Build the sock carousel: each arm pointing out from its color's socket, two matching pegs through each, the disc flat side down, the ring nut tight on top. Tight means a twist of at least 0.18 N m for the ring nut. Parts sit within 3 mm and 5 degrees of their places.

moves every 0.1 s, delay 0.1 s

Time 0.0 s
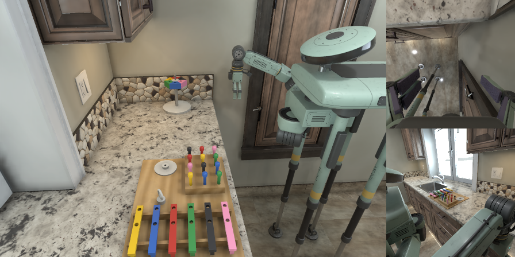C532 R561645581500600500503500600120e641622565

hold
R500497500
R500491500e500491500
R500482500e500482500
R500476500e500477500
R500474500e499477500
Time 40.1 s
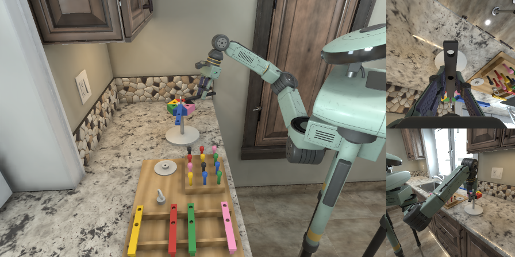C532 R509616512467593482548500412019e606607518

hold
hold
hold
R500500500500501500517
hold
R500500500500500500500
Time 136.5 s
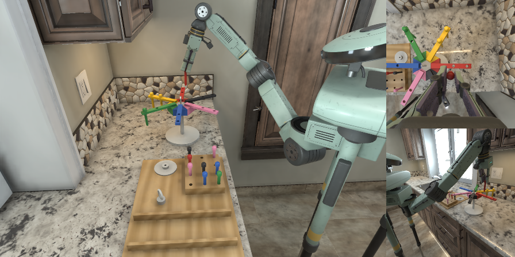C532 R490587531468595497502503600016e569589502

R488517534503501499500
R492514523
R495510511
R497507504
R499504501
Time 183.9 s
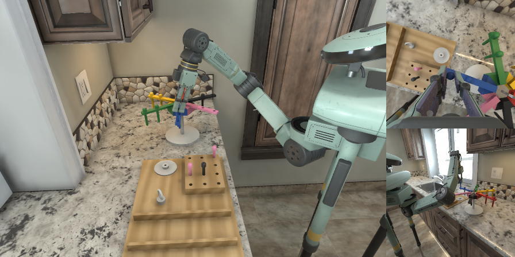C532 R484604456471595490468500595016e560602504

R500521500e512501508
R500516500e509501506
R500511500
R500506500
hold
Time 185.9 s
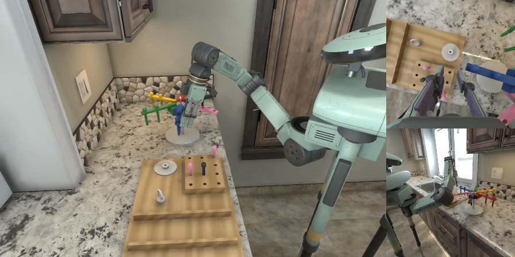C532 R494612440470595492475500597030e564599505

R525528466500506499500e500497498
R524531468500506499500e498497497
R523533469499505499500e497498497
R521532473499503499500e487509497
R518531477e480518497
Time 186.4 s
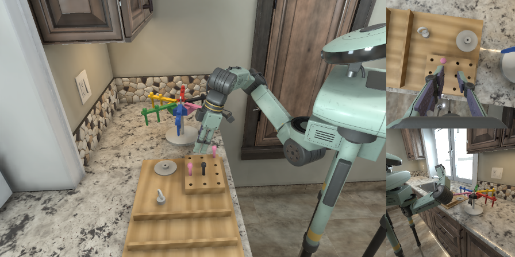C532 R506629423469595495485500599030e562598503

R510527487e486517500
R503523495500500500500
R500516500
R500509501
R500503500
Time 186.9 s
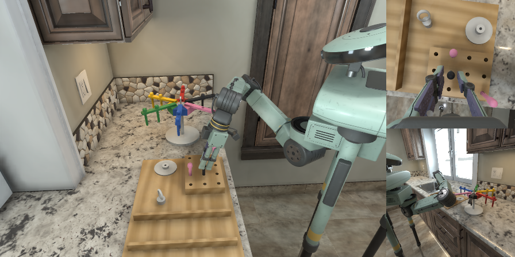C532 R508640419470595495485500599030e558604504

R500501500
hold
hold
R500500500500500500483
hold
hold
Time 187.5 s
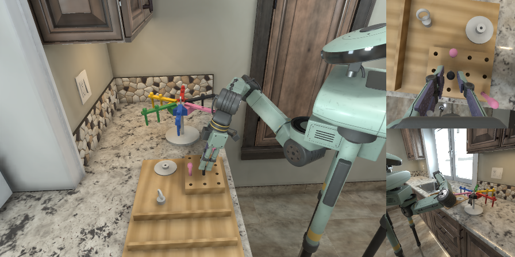C532 R508640419470595495485500599023e558604504

hold
hold
hold
R500495500500500500495
R500486500
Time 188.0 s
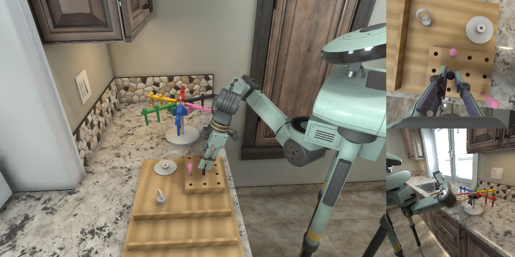C532 R508639419470595495485500599016e558604504

R500479500
R500477500
R500482500
R500491500
hold
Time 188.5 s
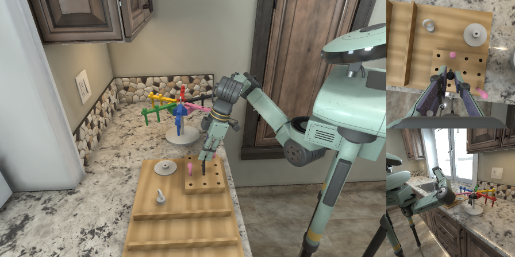C532 R509630419470595495485500599016e558600502

R500500500
hold
R500497504
R501492513
R501484523
R500476531e519501513
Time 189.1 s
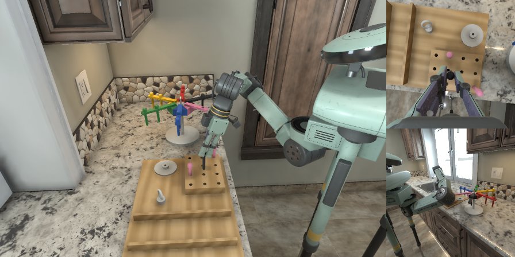C532 R509626425469595495485500599016e561602505

R500469536e521499512
R500465540e520499511
R501465541e521498510
R501467541e530488508
R501468542e530488506
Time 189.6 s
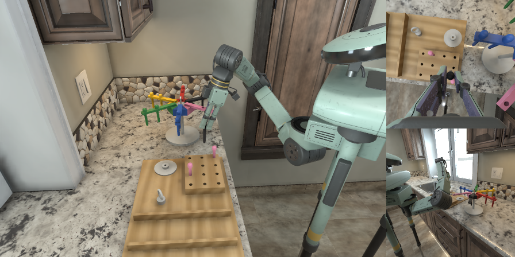C532 R510608446470595495485501599016e574600510

R502467545e525492505
R503471546500500500500e528490504
R503473547e528489503
R504476548e527490501
R505479550e527490500
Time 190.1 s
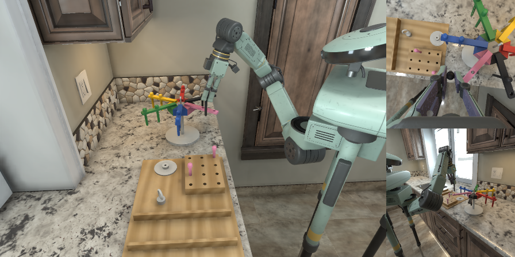C532 R513593471470595494485501599016e588594511

R506482551e521495501
R507486550e516499502
R507490552e518498501
R508494554e521496500
R509500553e520498501
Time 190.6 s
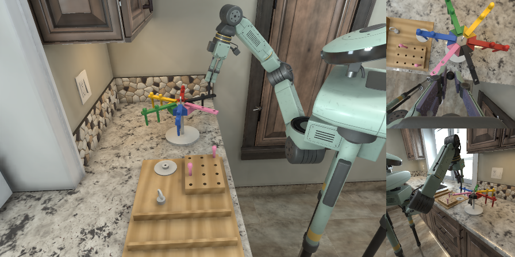C532 R518585499470595494485501599016e599592511

R509507551e517504503
R508513543e514508505
R506517530
R504516517
R501512506
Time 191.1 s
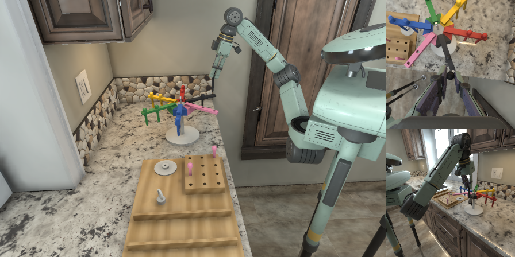C532 R523592518469595494485501599016e606597514

R500508501
hold
R500501500
hold
hold
R499502500
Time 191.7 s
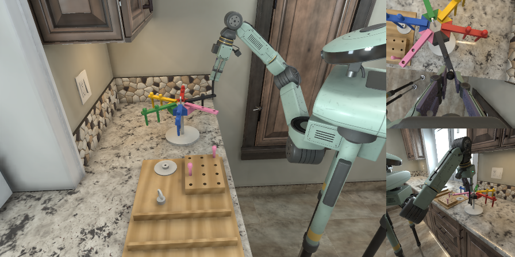C532 R523594519470595495485501599016e607598514

R499504501
R500507501e505501501
R500510501e509500500
R500513500e512500499
R500516500e511503501
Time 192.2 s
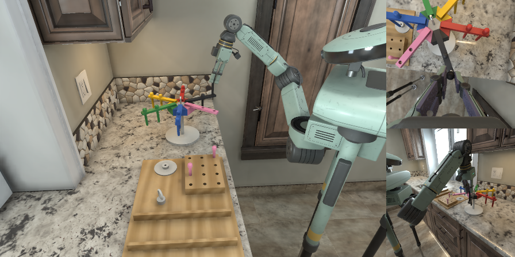C532 R523599519470595495485501599016e610599514

R500519500e509509504
R500521500e507513505
R500523501e507514505
R500521501
R501516500
